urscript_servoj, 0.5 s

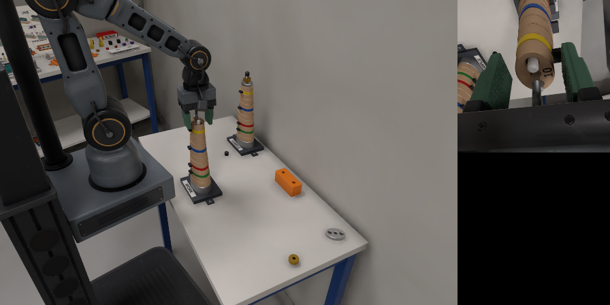R joints 14 -15 142 0 53 -90, 299 -59 261, 0 0 -100, -97 24 0, 54. Torso joints 476. Base. Camera -155 -781 723, 51 65 -56, 79 -62 0
servoj([0.2463, -0.2605, 2.4719, 0.0040, 0.9307, -1.5738])
rq_move(109)
set_torso([0.476])
set_base([0.000, 0.000, 0.0000])

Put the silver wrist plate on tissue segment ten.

servoj([0.5412, -0.2578, 2.3487, -0.0006, 1.0496, -1.5481])
set_base([0.000, 0.000, -0.0001])
